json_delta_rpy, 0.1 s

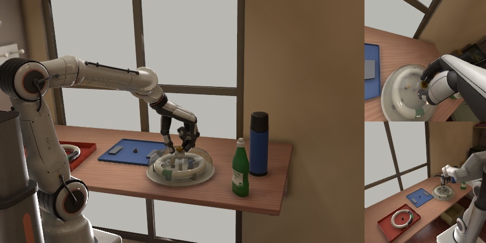R 506 -151 868, -2 -1 -100, 81 -58 -1, 32, tips 21 40 176, 34 93 178, 9 93 178, -14 57 93, -31 56 83. Base. Camera -749 -806 1433, 85 43 -31, 44 -90 -3

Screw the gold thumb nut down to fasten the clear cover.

{"arm": {"position": {"x": -0.1, "y": 0.1, "z": -0.4}, "rotation": {"roll": 0.2, "pitch": -0.1, "yaw": 5.0}}}
